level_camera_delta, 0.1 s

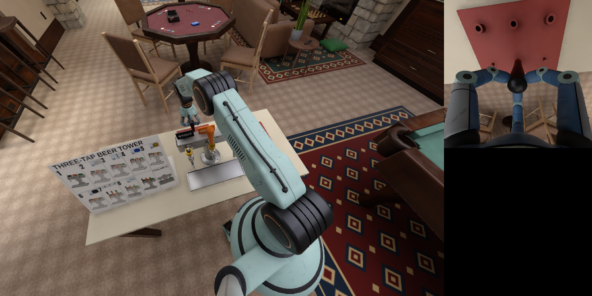R -186 694 607, 0 100 0, -95 0 32, 25, tips 0 -22 131, 18 10 132, -17 9 132. Base. Camera 788, 0 85 53, 100 0 0

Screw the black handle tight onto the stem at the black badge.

R500474500500498500485t500506497i490495495m510495494 B500500500
